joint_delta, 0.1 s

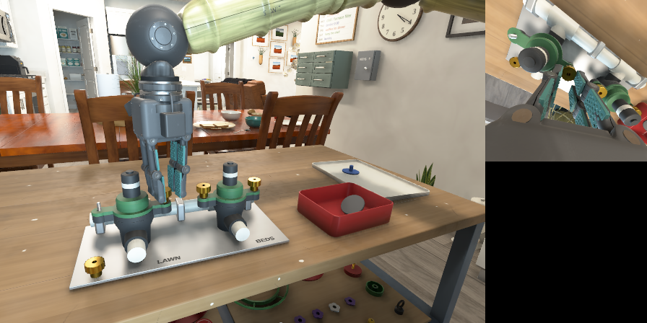R joints 112 -3 69 88 115 70 78, 648 290 917, 0 0 -100, 8 -100 0, 23. Torso joints 567. Camera 221 424 1105, 79 -53 -31, -55 -83 4

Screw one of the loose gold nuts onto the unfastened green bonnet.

R522482473490535477739510
